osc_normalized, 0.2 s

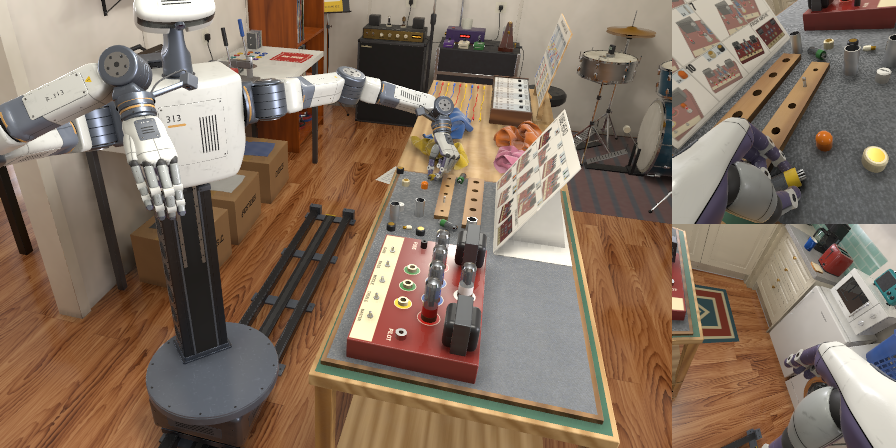R 524 -166 337, 0 0 -100, 100 0 0, 96, tips 15 -12 123, 21 106 124, 4 106 125, -13 107 122, -28 104 102. L 192 740 29, 1 -39 -92, -100 -1 0, 6, tips 15 -32 124, 16 -63 125, 7 -44 68, -10 -40 60, -21 -40 54. Base. Camera 1399 -341 788, -74 44 -51, 50 86 2

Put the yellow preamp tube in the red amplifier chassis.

[0.000, 0.000, 0.000, 0.000, 0.000, 0.000, -1.00, 0.000, 0.000, 0.000, 0.000, 0.000, 0.000, 0.000, 0.000, 0.000, 0.000, 0.000, 0.000, 0.000, 0.000, 0.000, 0.000, 0.000, 0.006, 0.000, 0.000, 0.000, 1.00, 0.000, 0.000, 0.000, 0.000, 0.000, 0.000, 0.000, 0.000, -0.012, 0.000, -0.005, -0.011, -0.001, -0.006, -0.009, 0.000, 0.000, 0.000]
